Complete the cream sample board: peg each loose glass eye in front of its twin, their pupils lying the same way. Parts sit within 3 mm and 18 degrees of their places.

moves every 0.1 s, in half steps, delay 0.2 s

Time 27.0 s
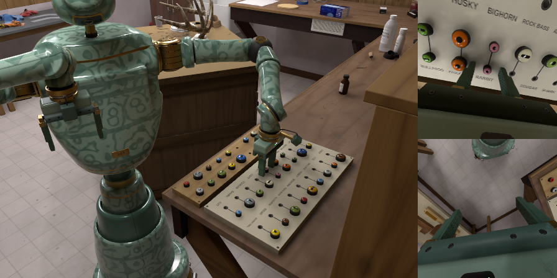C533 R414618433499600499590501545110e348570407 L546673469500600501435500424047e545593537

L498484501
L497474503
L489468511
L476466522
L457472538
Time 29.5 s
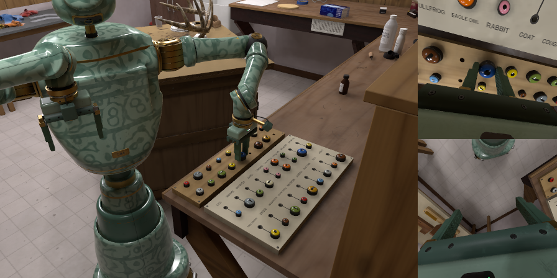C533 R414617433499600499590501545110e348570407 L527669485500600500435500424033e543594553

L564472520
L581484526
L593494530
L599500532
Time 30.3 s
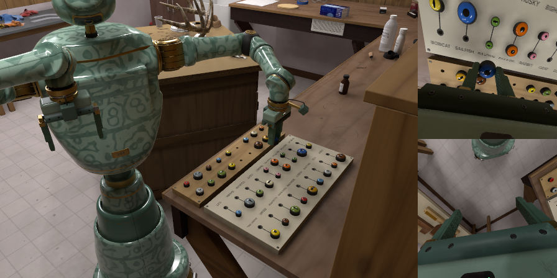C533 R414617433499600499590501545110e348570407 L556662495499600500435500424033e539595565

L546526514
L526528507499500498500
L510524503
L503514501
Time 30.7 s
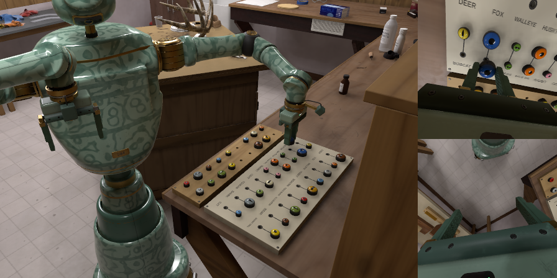C533 R414617433499600499590501545110e348570407 L572666500500600500435500424033e540595564

L498506501
hold
hold
hold
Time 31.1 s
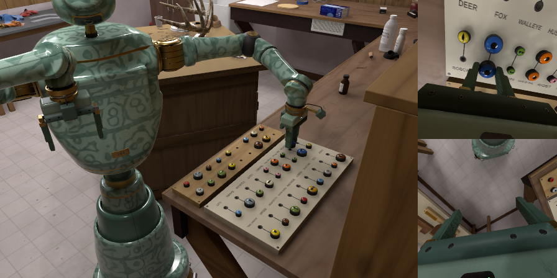C533 R414617433499600499590501545110e348570407 L572669500500600500435500424033e540595563

L500500500
L500502500
L500506500
L500508500
L500510500
L500510500
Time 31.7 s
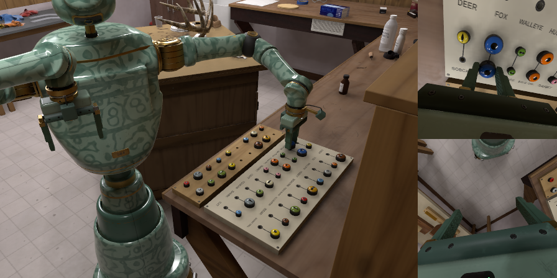C533 R414617433499600499590501545110e348570407 L572670500500600500435500424033e540595563

L500510500
L500510500
L500508500
L498504501
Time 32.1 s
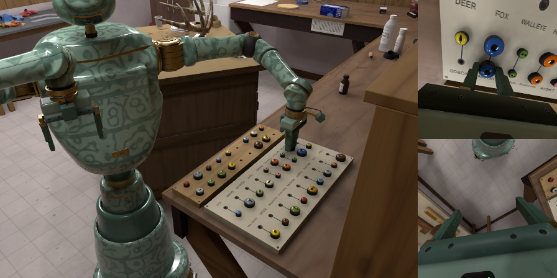C533 R414617433499600499590501545110e348570407 L572673500500600500435500424033e540596562

hold
hold
L500500500
hold
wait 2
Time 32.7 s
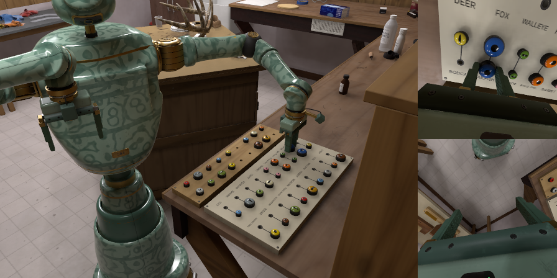C533 R414618433499600499590501545110e348570407 L572673500500600500435500424033e540596562

hold
L500500500500500500510
hold
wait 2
L498492501
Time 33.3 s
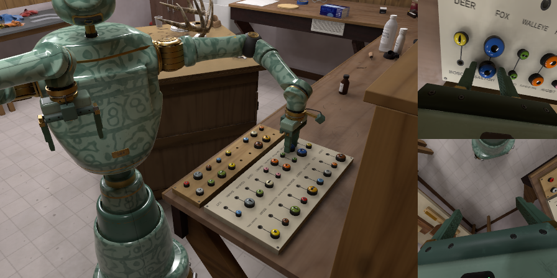C533 R414617433499600499590501545110e348570407 L573673500500600500435500424043e540596561

L498480501
L493470503
L484466508
L467468515
L448476520
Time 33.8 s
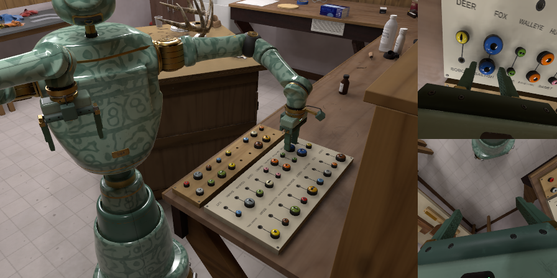C533 R414617433499600499590501545110e348570407 L572670500500600500435500424043e540595563

L431486527
L420494531
L414500533
L414502533
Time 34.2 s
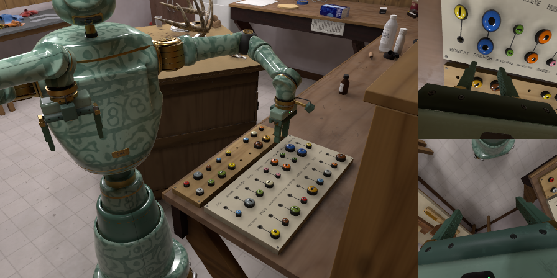C533 R414617433499600499590501545110e348570407 L562664504501600500435500424043e536596571

L418504532e471508541
L424512532e475510535
L439522524e482508524
L457530517501500502500e492504514
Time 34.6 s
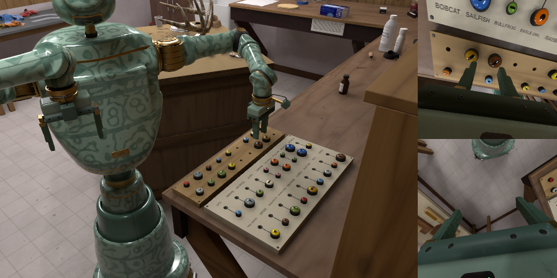C533 R414617433499600499590501544110e348570407 L546664510501600500435500424043e530597582

L476532509
L491528504
L498520501
hold
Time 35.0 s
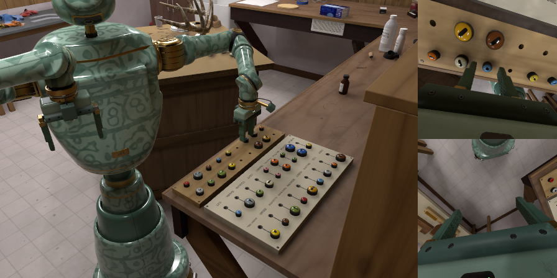C533 R414617433499600499590501545110e348570407 L534670515500600500435500424043e527598585

hold
hold
L500500500
L500502500
hold
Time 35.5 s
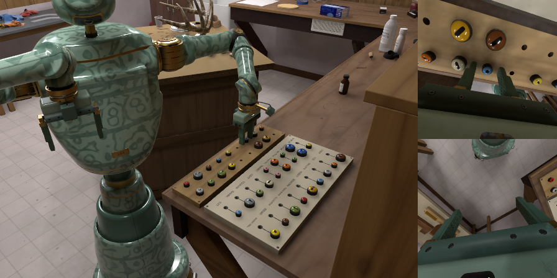C533 R414617433499600499590501545110e348570407 L534673515500600500435500424043e527598585

hold
hold
L501500502500500500460
L501500502500500500460
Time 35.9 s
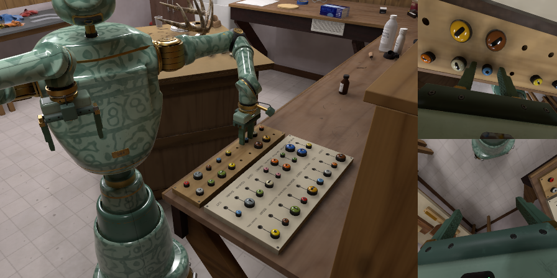C533 R414617433499600499590501545110e348570407 L534673515500600500435500424043e527598585

L500500500500500500471
hold
L498490501
L498474501
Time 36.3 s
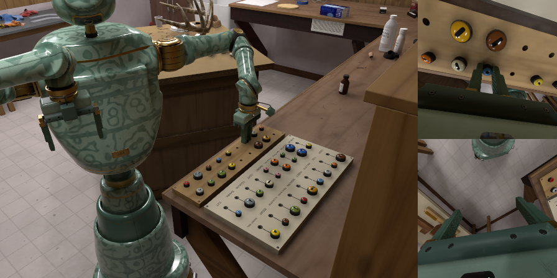C533 R414617433499600499590501545110e348570407 L534673515500600500435500424019e527598585

L502460495
L511454485
L524460469
L541470450
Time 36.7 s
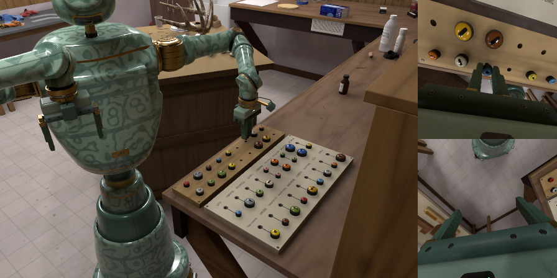C533 R414617433499600499590501545110e348570407 L534668515500600500435500424019e527598585

L552482435
L560492423
L563498420
L563498420
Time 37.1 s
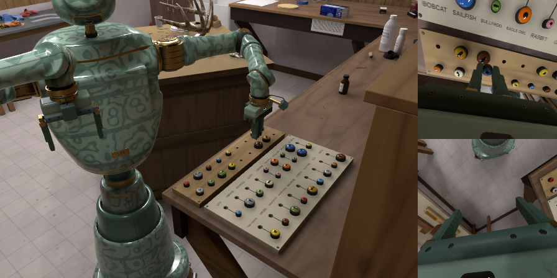C533 R414617433499600499590501545110e348570407 L542662505499600500435500424019e534596576

L565498419
L565498419e527488410
L565498419
L567496418
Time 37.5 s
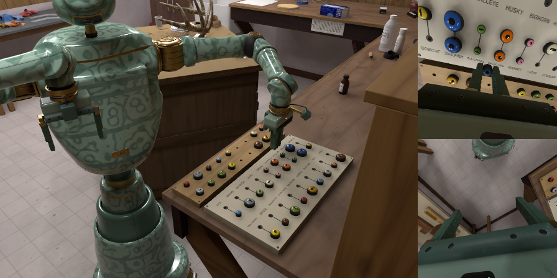C533 R414617433499600499590501545110e348570407 L558662485499600501435500424019e542595557

L562502422
L557510431
L547518443
L532526462
